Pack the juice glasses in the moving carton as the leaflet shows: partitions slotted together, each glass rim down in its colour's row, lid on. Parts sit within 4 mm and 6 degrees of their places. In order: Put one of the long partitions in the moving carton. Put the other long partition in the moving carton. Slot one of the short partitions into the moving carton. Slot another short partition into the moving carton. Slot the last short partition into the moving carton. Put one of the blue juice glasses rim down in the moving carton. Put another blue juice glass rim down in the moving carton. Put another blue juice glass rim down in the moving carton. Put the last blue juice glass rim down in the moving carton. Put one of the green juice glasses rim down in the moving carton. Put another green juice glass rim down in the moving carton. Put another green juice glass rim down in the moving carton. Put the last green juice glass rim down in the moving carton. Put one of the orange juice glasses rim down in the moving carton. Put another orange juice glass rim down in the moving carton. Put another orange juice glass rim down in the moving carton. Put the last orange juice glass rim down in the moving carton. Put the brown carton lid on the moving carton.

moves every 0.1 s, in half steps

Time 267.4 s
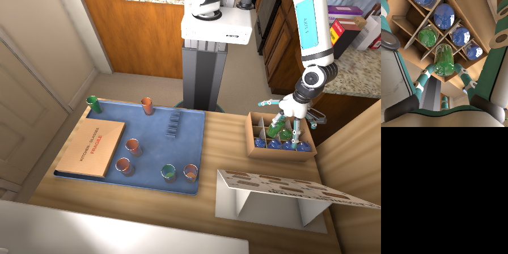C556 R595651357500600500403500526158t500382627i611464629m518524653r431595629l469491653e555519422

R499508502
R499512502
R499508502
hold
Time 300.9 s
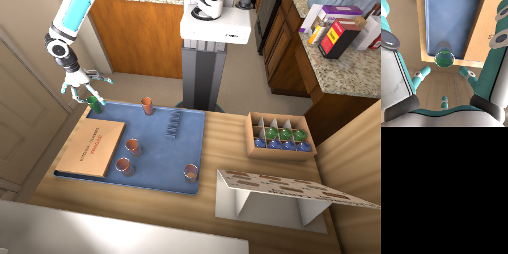C556 R376658403500600501419501442158t500382627i611464629m525535647r431595629l459487647e448535443

R506540502
R506546502
R502534501497500501500
R503518502
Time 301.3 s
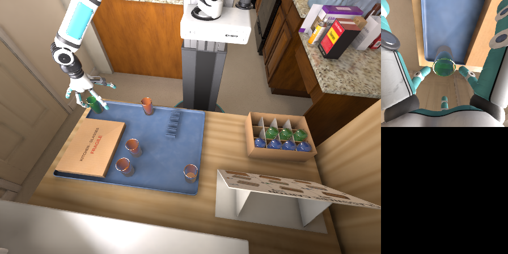C556 R377666403501600501419501442158t500382627i611464629m525535647r431595629l459487647e446540442

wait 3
R502498501
hold
hold
Rm498497501l504501501
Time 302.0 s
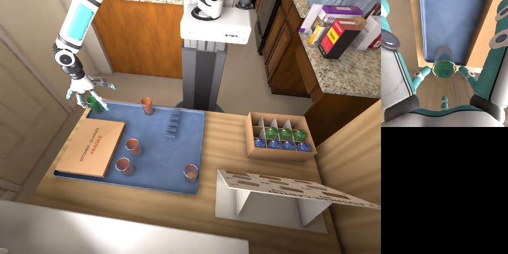C556 R377668403500600500419500442158t500382627i611464629m525535647r431595629l459487647e446540442

hold
Rm498497501l504501501
Rm498496501l504501501
Rm498496501l504501501
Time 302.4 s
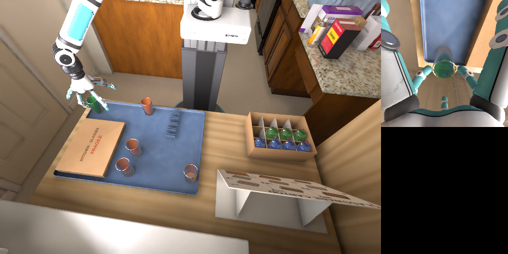C556 R377668403500600500419500442158t500382627i611464629m523532648r431595629l464488648e446540442

Rm497497501l504501501
Rm497497501l504502501
Rm497497501l504502501
Rm498496501l504502501
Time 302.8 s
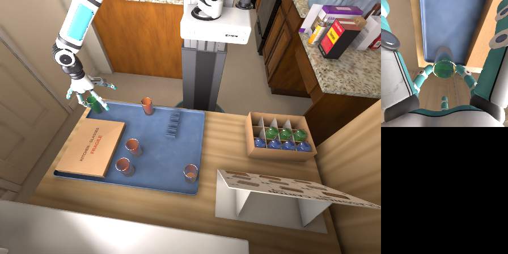C556 R377668403500600500419500442158t500382627i611464629m520528650r431595629l467489650e446540442

Rm498496501l504502501
hold
Rm497497501l504502501
R502494501
R502468501m496498501
